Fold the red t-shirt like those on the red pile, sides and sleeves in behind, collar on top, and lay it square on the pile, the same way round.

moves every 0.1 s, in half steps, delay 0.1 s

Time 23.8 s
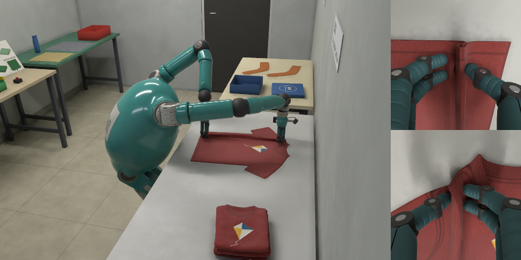C528 R607751679501600500478500402014t500486645i512517646m488517646e543683642 L504751704500600500524500597020t500519646i512482647m488482647e503641757

Rt500505500i500497500m500496500 Lt500494500i500505500m500505500
Rt500505500i500497500m500496500 Lt500495500i500505500m500505500
Rt500505500i500497500m500496500 Lt500495500i500505500m500505500
Rt500505500i500497500m500496500 Lt500495500i500505500m500505500
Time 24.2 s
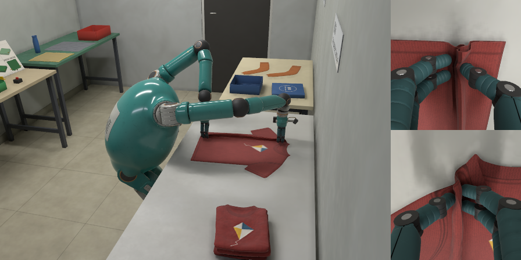C528 R607751679501600500478500402004t500492645i512513646m488512646e543683642 L504751704500600500524500597009t500513646i512487646m488487647e503641757

Rt500505500i500496501m500496501 Lt500495500i500505500m500505500
Rt500500499m500495500 Lt500495500i500505500m500505500
R501506498499500502500i500495500m500494500 Lt500495500i500505500m500506500
Rt500501499i500493499m500493499 Lt500500499i500506500m500506500
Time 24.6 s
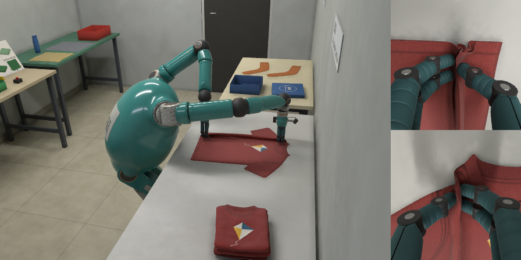C528 R607750679501600500478500402002t500492646i512512647m488510647e543683642 L504751704500600500524500597002t500509646i512491647m488490647e503641757

Rt500501499i500494499m500493499 Lt500500499i500506499m500507499
Ri500494499m500498499 Li500507499m500502499
Rt500502499i500494499 Lt500494498i500505498m500505498
Ri500494499 Lt500484493i500512494m500512494
Rt500506497i500496498m500495498 Lt500475487i500518490m500519490
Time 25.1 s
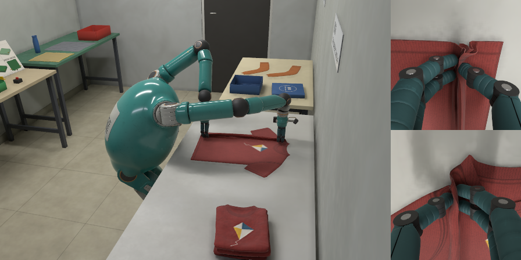C528 R607750679500600500478500402002t500489646i512507647m488508647e543684642 L504751704500600500524500597000t500511646i512494647m488493647e503641757

Rt500516493i500489495m500487495 Lt500473484i500521488m500521488
Rt500524486i500482490m500480490 Li500520489
Rt500527484i500479489m500478489 Lm500520490
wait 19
R501490498 L499490502
R501474498503502499500 L501476504503500499500
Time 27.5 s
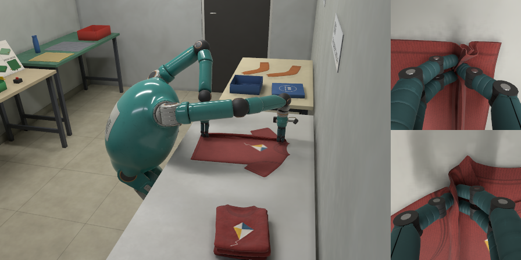C528 R607750679500600500478500402000t500490646i512507647m488507647e543684642 L504751704500600500524500597000t500509645i512495647m488496646e503641757

R501464498504502499500 L501466504503502499500
R501462496504502499500 L499462504504502499500
R502462494504502499500 L500462506504502499500
R502464494504504499500 L503464509504504499500
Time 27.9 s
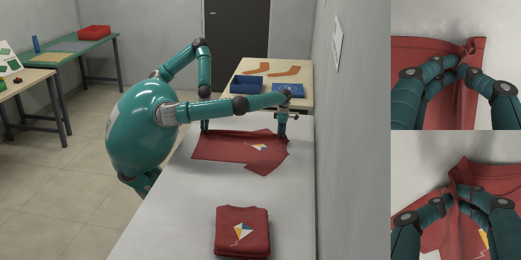C528 R607743678501600503477503403000t500490646i512507647m488507647e543680640 L504744705501600502525497597000t500509645i512495647m488496646e501637760

R502464494504504499500 L503464509504506499500
R502462494504504499500 L503464509506506500500
R500462492505506497500 L505464512507504498500
R500464492505506497500 L505464512505504497500
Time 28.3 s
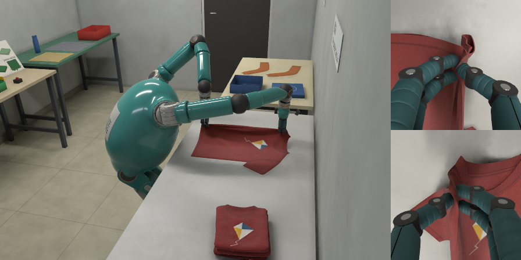C528 R608735677502600506474506404000t500490646i512507647m488507647e542676637 L505736707501600506529494595000t500509645i512495647m488496646e498634763

R502464492504506499500 L506464514504506499500e491492522
R502466494504506499500 L508466515506506500500e500502527
R501480496 L505480510504504499500e503506518
R501494498
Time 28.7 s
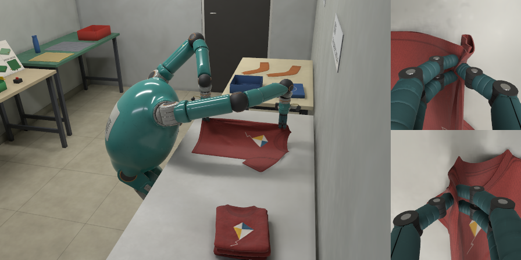C528 R608728676503599509470510405000t500490646i512507647m488507647e541673634 L507729710503599510532490594000t500509645i512495647m488496646e496632768

hold
hold
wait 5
R501486496503504499500 L504484508503504499500e502504515
R502470494505506497500 L508470515504506499500e502508528
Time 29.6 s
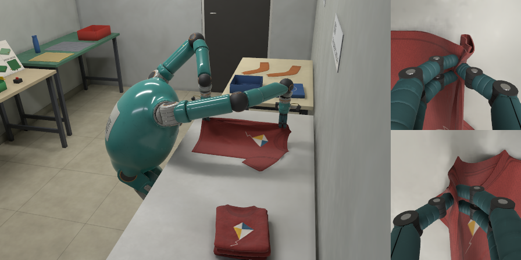C528 R608727676503599509470510405000t500490646i512507647m488507647e541673634 L507729710503599510533489594000t500509645i512495647m488496646e496633768

R500462492507508498500e492476487 L510464520505508497500e497504529
R500464492507508498500 L510464522507508498500e498504527
R502462492505508497500 L512464523507508498500e502510528
R502464494505508497500 L514464523507508498500e505516531
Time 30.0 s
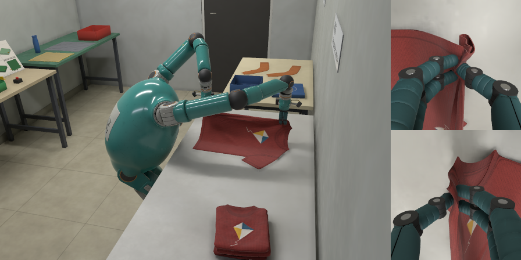C528 R608720674506599514465515408000t500490646i512507647m488507647e540668631 L509721714505599514538485592000t500509645i512495647m488496646e496634774

R502462494507510498500 L516464524507510498500e503514530
R500464492507510498500 L516464524507510498500e497504524
R500464492505510497500 L515464526508510496500e492498520
R500464494505510497500 L517464526506510495500e493502523
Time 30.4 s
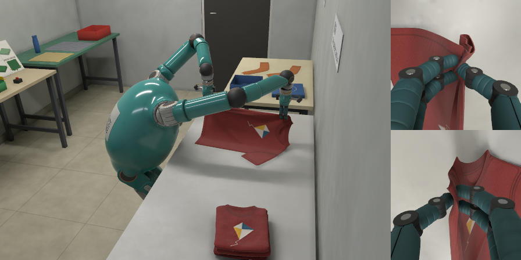C528 R608712673508598518459520411000t500490646i512507647m488507647e538665629 L512714720508598518544481588000t500509645i512495647m488496646e496636780

R502464494508510496500 L518464529506510495500e499510525
R502462494508512496500 L522464530508510496500e497506524
R500464494506512495500 L522464530508512496500
R500464494506512495500 L522464530508512496500
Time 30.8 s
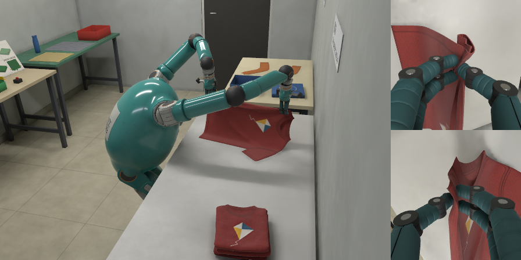C528 R609704672513597522453525416000t500490646i512507647m488507647e536662626 L516706726513597521549475583000t500509645i512495647m488496646e495637786

R501464496508512496500 L524464531508512496500
R501464496508512496500 L525464533508512496500
R501464496506512495500 L527464534506512495500
R499464496506512495500 L529464534506512495500
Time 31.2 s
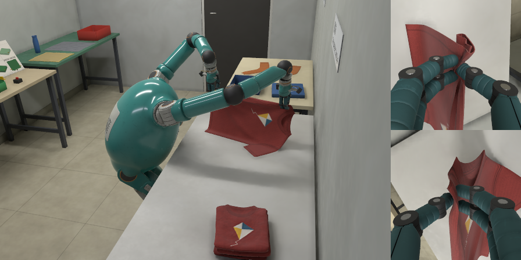C528 R609697671518595525446531422000t500490646i512507647m488507647e534659623 L522698733517595525556470577000t500509645i512495647m488496646e492636790

R499462497506514495500 L530464537508514494500
R499464497506514495500 L530462537508514494500
R500464500506514495500 L532462537506514494500
R498464499506514495500 L534464538506514494500
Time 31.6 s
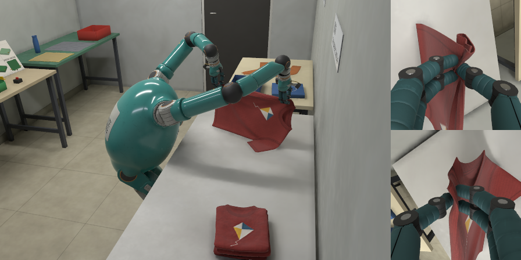C528 R609689670524593527440536429000t500490646i512507647m488507647e532656621 L528690740523593527562464570000t500509645i512495647m488496646e489636794

R498464499506514494500 L536464539506514494500
R497462501506514494500 L536464539506514494500
R497464501506514494500 L538464539506514494500
R499464504506516494500 L542464540506516494500e484500516
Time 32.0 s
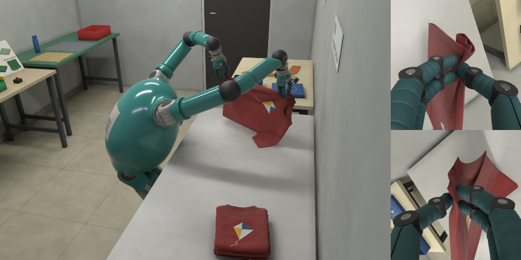C528 R608681670531591528434541437000t500490646i512507646m488507647e530653619 L536682749530591528567459561000t500509645i512495647m488496646e486637799

R498464506506516494500 L542464540506516494500
R496464505504516493500 L542464540505516491500
R496462505504516493500 L544464539505516491500
R496464507504516493500 L548464542504516493500
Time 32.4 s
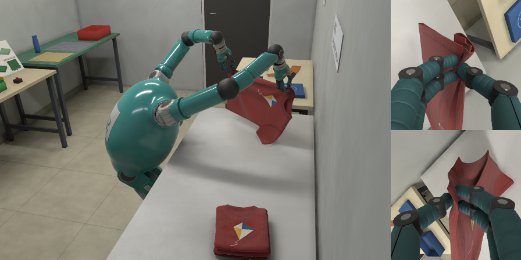C528 R608673671538588528430547447000t500490646i512506646m488507647e528650618 L546674758538588527572453551000t500509645i512495647m488496646e484638803

R495464509504516493500 L549464543506516494500
R495466511504518493500 L549464543505516491500
R496464513505518491500 L552464541505518491500
R495464515505516491500 L552464541505518491500
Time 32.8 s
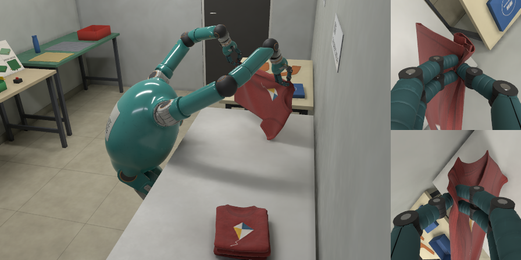C528 R607665673546585525426553458000t500490646i512506646m488507647e526647618 L556666767546585525575448541000t500509645i512495647m488496646e483639805

R495464515504518493500 L554464542505518491500
R495466515504518493500 L556464543503518490500e499502502
R494466519503518490500e489474515 L558464541504518489500
R493464521503518490500 L558464541504518489500
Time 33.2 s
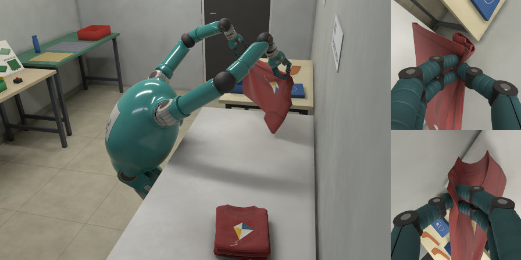C528 R607657676554581521425558469000t500490646i512506646m488507647e524643621 L568658776554582521577443529000t500509645i512495647m488496646e483640806

R493464523502518492500 L560464542503520490500
R495470522502518492500e503492524 L557468539503518490500
R498480514502512494500e506500514 L536480524
L512492508501504496500
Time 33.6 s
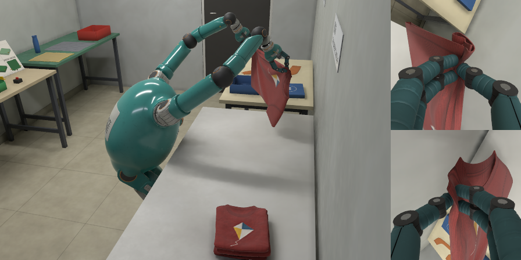C528 R605649681562577515425564481000t500490646i512506646m488507647e523639625 L581651785561578514576437517000t500509645i512495647m488496646e486641804

R499498497
hold
L500500500
hold
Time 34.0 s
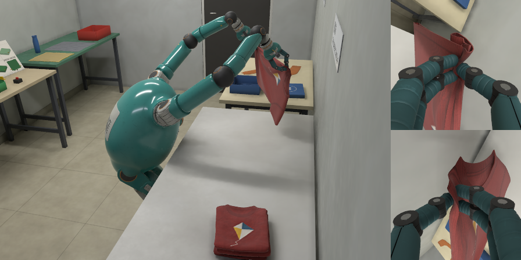C528 R605648681563576514426564482000t500490646i512506646m488507647e523639626 L583650786563577513575436516000t500509645i512495647m488496646e487641804

hold
L500500500
hold
B501503496
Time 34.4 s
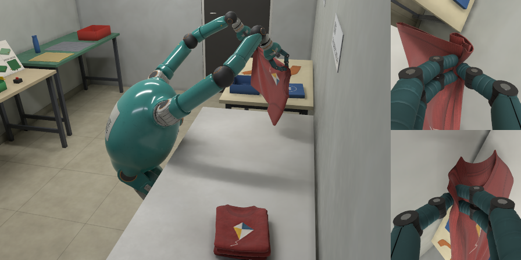C528 R605648681563576514426564482000t500490646i512506646m488507647e523639626 L583650786563577513575436516000t500509645i512495647m488496646e487641804

B502508487
B504513477
B505518469
B507524461
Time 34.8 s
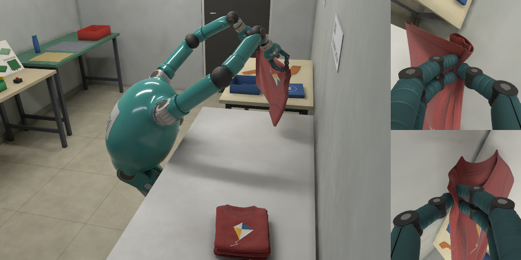C528 R605648678563576512425565485000t500490646i512506646m488507647e521639626 L586650783563577511575436513000t500509645i512495647m488496646e491642804

B508528453
B510531447
B511533443
B511535441
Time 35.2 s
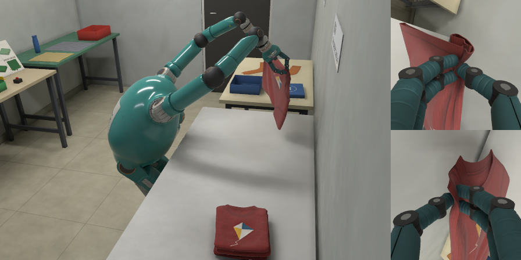C528 R602648666565576503424565495000t500490646i512506646m488507647e512639626 L598650773564577503577436503000t500509645i512495647m488496646e506642807

B511535440
B511535440
B511533443
B510531447
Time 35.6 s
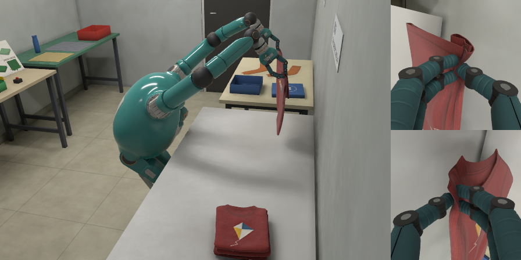C528 R595648651564576491424565509000t500490646i512506646m488507647e499639627 L611650757564577491576436489000t500509645i512495647m488496646e526641807

B509528452
B507525458
B506520466
B504515475
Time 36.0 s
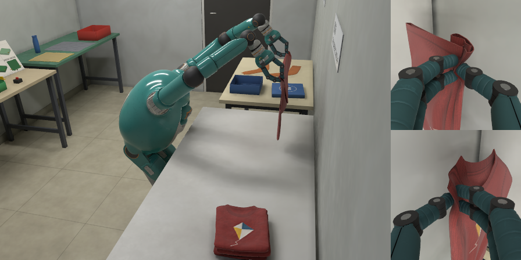C528 R588648640562576482426565520000t500490646i512506646m488507647e490639631 L619650742562577482573436478000t500509645i512495647m488496646e543641804

B502509485
B501503494
hold
hold
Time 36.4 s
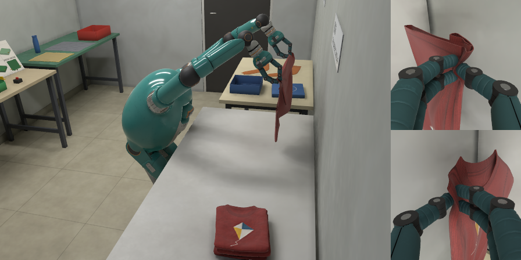C528 R585648637561576479427564524000t500490646i512506646m488507647e487639632 L621650737561577478572436474000t500509645i512495647m488496646e549641803

hold
hold
hold
hold
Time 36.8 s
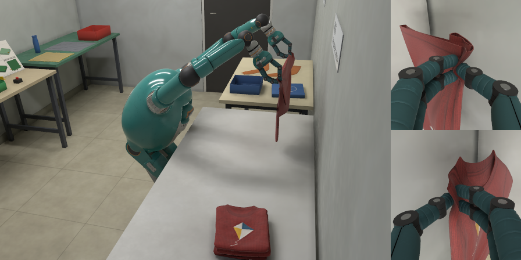C528 R585648636561576479427564524000t500490646i512506646m488507647e487639632 L621650737561577478572436474000t500509645i512495647m488496646e549642803

hold
hold
hold
hold
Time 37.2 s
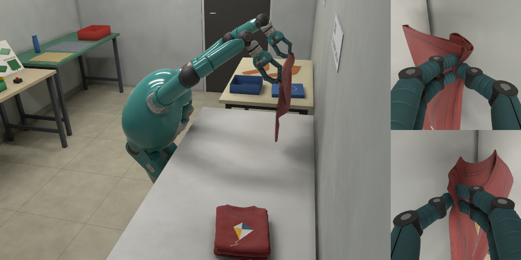C528 R585648636561576479427564524000t500490646i512506646m488507647e487639632 L621650737561577478572436474000t500509645i512495647m488496646e549642803

hold
hold
hold
hold
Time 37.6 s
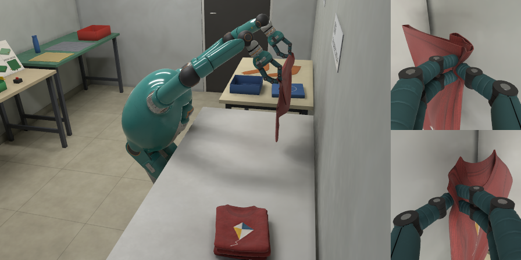C528 R585648636561576479427564524000t500490646i512506646m488507647e487639632 L621650737561577478572436474000t500509645i512495647m488496646e549642803

hold
hold
R523502493 L523500493499500497500
R547506483499502497500 L547500483
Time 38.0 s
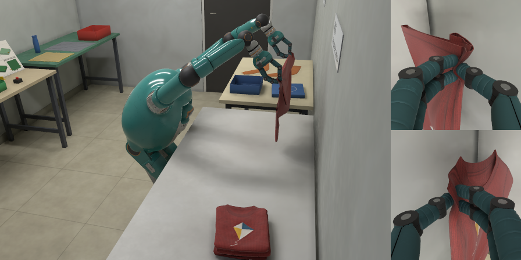C528 R586648636561576479427565524000t500490646i512506646m488507647e487639632 L622650737561576478572435474000t500509645i512495647m488496646e549642803

R554510481499502496500 L557504480499502496500
R550508482499500496500 L550506482
R540508487499500496500 L538506487499500496500
R532508491497500495500 L531508489497500495500
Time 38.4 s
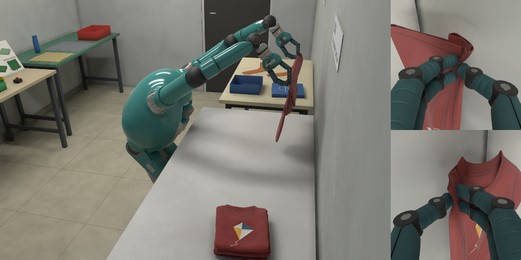C528 R597650632562575478429566524000t500490646i512506646m488507647e494641637 L633651733562575477570434474000t500509645i512495647m488496646e551643794

R523512493 L523512493
R516514495499500497500 L516514495499500497500
R503516499 L503518499
R489520501 L491520503
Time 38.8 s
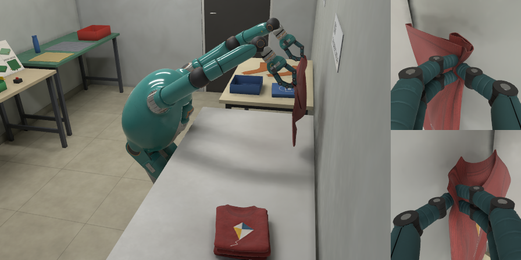C528 R601653631564573477430568523000t500490646i512506646m488507647e498643639 L637654731564573477569432475000t500509645i512495647m488496646e552645790

R474526509 L476524509
R463528511 L464528514
R458528514 L459530517
R458524514501500503500 L460526515501500503500
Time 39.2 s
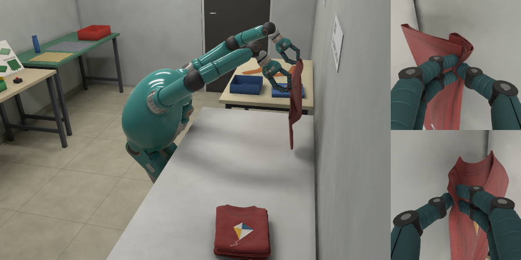C528 R595659633564573477431568523000t500490646i512506646m488507647e492644632 L631659733564573476568432475000t500509645i512495647m488496646e553647799

R458522514 L460524515503500505500
R456522513503500505500 L457522516503500505500
R456524513502500507500 L457524516503500505500
R455526515502500507500e472496483 L457526516502500507500
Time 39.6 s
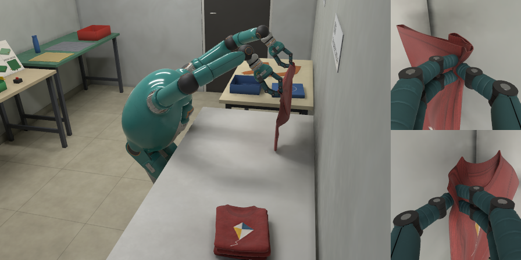C528 R586664636562575477429566524000t500490646i512506646m488507647e485645626 L622664737563575478570434474000t500509645i512495647m488496646e551648809

R458528514503500505500 L460528515502500507500
R458528514503500505500 L460528515502500507500
R458532512502500507500 L458532514502500507500
R460534513502500507500 L460534515502500507500e489502530
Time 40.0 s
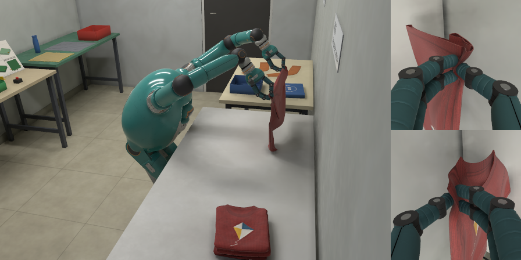C528 R577670639559578479427563525000t500490646i512506646m488507647e479645621 L613671740559578479573437473000t500509645i512495647m488496646e550649816

R460536515502500507500 L460536515502500507500
R458536514502500507500 L460536515502500507500
R458536512502500507500 L462536515502500507500
R460538513502500507500 L462536515502500507500
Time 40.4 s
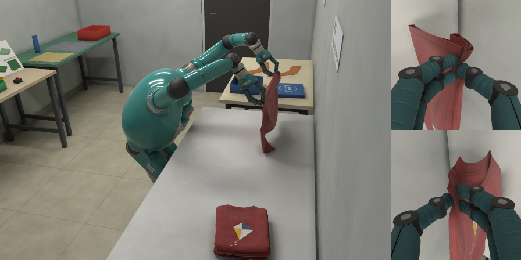C528 R568678642556580480424559525000t500490645i512506646m488507647e474647618 L604679743555581480576441473000t500509645i512495647m488496646e548650822

R460538513502500507500 L460538515502500507500
R458538514502500507500 L460540515503502505500
R458538514503500505500 L460538515503502505500
R458538512503500505500e478504491 L460538515503500505500
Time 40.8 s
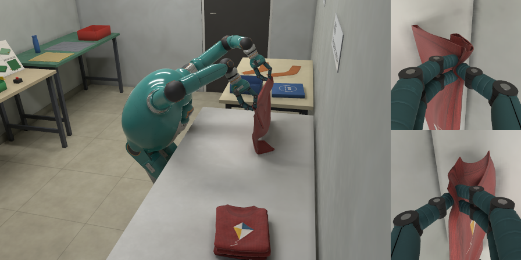C528 R559686646552583481421555526000t500490645i512506646m488507647e470649615 L595687746552583481578444471000t500509645i512495647m488496646e546653827

R460538513503500505500 L460538515503500505500
R460538513503500505500 L462540515503500505500
R460542513503500505500 L462540515503500505500
R463538511501500504500 L465538512501500504500e490504518
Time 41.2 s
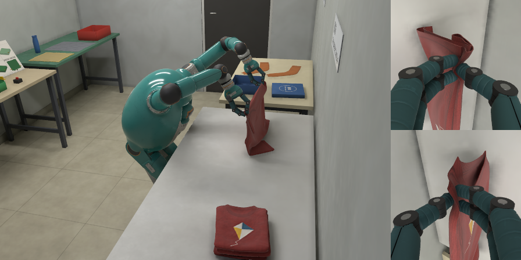C528 R551695649550585483419553527000t500490645i512506646m488507647e465651612 L587695749550585482580447471000t500509645i512495647m488496646e545655832

R477524507501500504500 L479524508501500504500
hold
hold
hold
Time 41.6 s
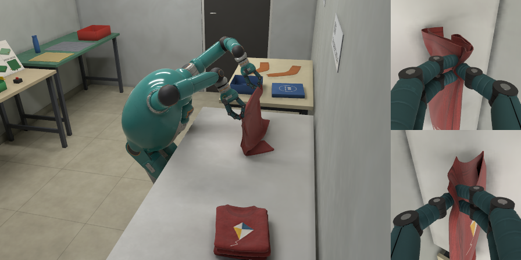C528 R546699650548586483418551528000t500490645i512506646m488507647e463652611 L583700751548586483581449470000t500509645i512495647m488496646e543656834

hold
hold
hold
hold
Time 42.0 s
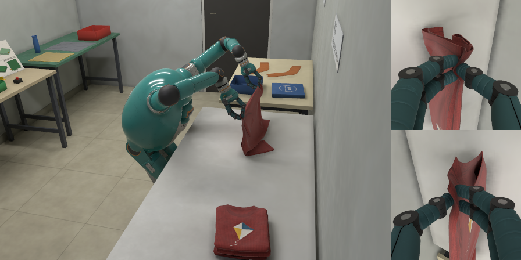C528 R547699650548586483418551528000t500490645i512506646m488507647e463652611 L583700751547586483581449470000t500509645i512495647m488496646e544656834

hold
hold
hold
hold
